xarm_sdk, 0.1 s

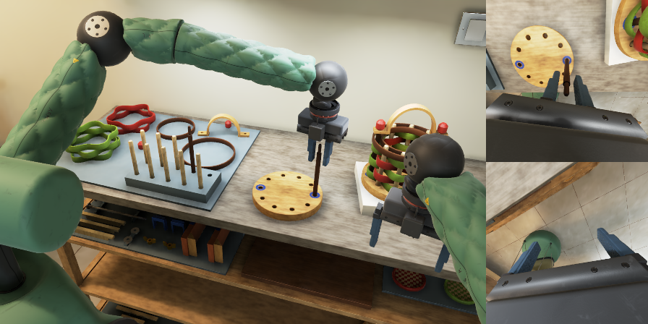R 524 -486 138, 0 0 -100, 0 -100 0, 110. L 722 -223 146, 2 0 -100, 0 -100 0, 28. Camera -93 -517 718, 70 44 -57, 53 -85 -1
right.set_servo_cartesian([524.3, -486.1, 138.0, 180.0, 0.2, 0.0])
right.set_gripper_position(850)
left.set_servo_cartesian([722.4, -222.9, 146.4, -179.7, -1.2, -0.1])
left.set_gripper_position(216)

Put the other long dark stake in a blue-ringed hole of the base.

right.set_servo_cartesian([524.4, -486.0, 138.0, 180.0, 0.2, 0.0])
